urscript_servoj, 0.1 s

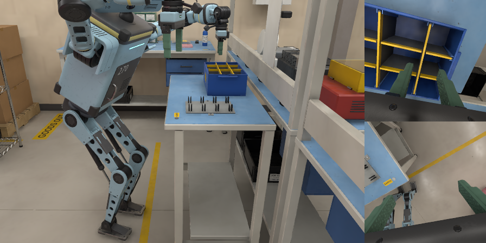R joints 2 132 40 85 126 -98 21, 484 -399 1176, 1 0 -100, 0 -100 0, 110. L joints 146 58 -105 96 -75 97 54, 510 360 1045, 0 0 -100, -29 96 0, 42. Torso joints 391. Base. Camera 793 -1332 1348, -26 88 -40, 96 29 1
servoj([0.0275, 2.3032, 0.7001, 1.4839, 2.2014, -1.7055, 0.3745]) # right
rq_move(0) # right
servoj([2.5442, 1.0107, -1.8379, 1.6728, -1.3096, 1.6905, 0.9391]) # left
rq_move(157) # left
set_torso([0.391])
set_base([0.000, 0.000, 0.0000])

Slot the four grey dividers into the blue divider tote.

servoj([0.0278, 2.3038, 0.7004, 1.4831, 2.2018, -1.7060, 0.3742]) # right
servoj([2.6448, 1.0940, -1.8385, 1.8040, -1.2580, 1.7614, 1.0001]) # left
set_base([0.000, 0.000, 0.0003])
